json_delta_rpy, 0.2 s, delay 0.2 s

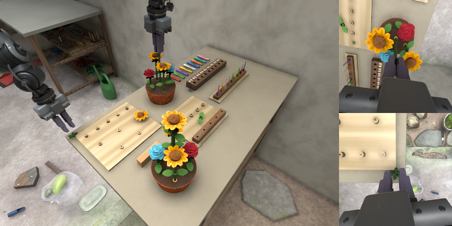R 157 -375 65, 22 19 -96, 64 -77 0, 17. L 41 31 253, 0 -1 -100, -87 -50 1, 6. Base. Camera 723 -150 601, -67 22 -71, 32 95 -2

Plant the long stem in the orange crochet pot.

{"left": {"position": {"x": -0.1, "y": -0.1, "z": -0.7}, "grip": 0.25}}
